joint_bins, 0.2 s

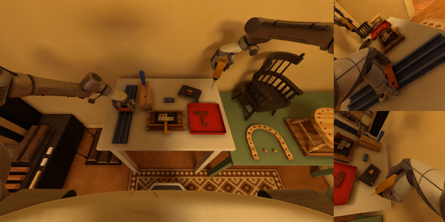R joints 81 63 -87 81 123 -45 -44, 739 -290 223, 3 -2 -100, 43 90 0, 36, tips 14 23 134, 25 75 136, 6 75 135, -11 75 131. L joints 68 58 -111 75 -21 40 69, 594 254 32, 0 -1 -100, 3 100 -1, 84, tips 10 0 134, 26 -101 136, 7 -101 136, -11 -44 62. Torso joints 845. Base. Head 0 55. Camera 131 0 681, 57 0 -82, 0 -100 0

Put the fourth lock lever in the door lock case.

128 128 128 128 128 128 128 51 128 128 128 128 128 128 128 128 128 128 128 128 132 131 127 132 127 129 131 170 128 128 128 128 128 128 128 128 128 128 128 128 128 128 128 128 128 128
